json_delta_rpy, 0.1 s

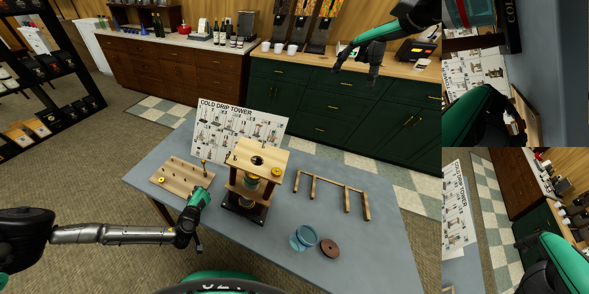R 558 -369 1210, 3 -12 -99, 95 32 -1, 95, tips 15 -9 124, 24 102 126, 6 102 126, -10 40 66, -21 39 60. L 425 113 772, 66 49 -56, -60 80 0, 11, tips 15 -28 124, 16 -64 125, 7 -45 63, -10 -42 56, -22 -42 51. Base. Head 0 43. Camera 103 0 1389, 70 0 -72, 0 -100 0

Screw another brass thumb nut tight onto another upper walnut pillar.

{"right": {"grip": 1.00}, "left": {"position": {"x": 0.0, "y": 0.5, "z": -1.1}, "rotation": {"roll": -0.7, "pitch": 0.5, "yaw": 0.0}, "grip": 0.00}}
